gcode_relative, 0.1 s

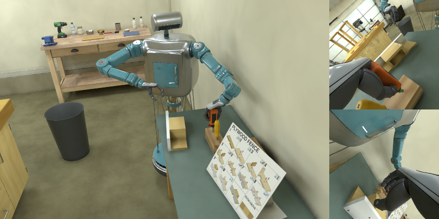R 356 32 183, 25 52 -82, -36 83 43, 40, tips 15 20 125, 21 74 125, 4 75 125. L 518 453 168, -1 -3 -100, -30 96 -2, 35, tips 27 -21 124, 19 -72 125, 4 -70 124. Base. Camera 1982 814 1055, -80 -37 -47, -38 92 -8

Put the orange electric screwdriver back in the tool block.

T1 G91 G1 X0.0 Y0.0 Z0.0 A0.0 B0.0 C0.0 S39.9
T2 G91 G1 X-0.7 Y0.5 Z-3.7 A0.0 B0.0 C0.0 S20.0
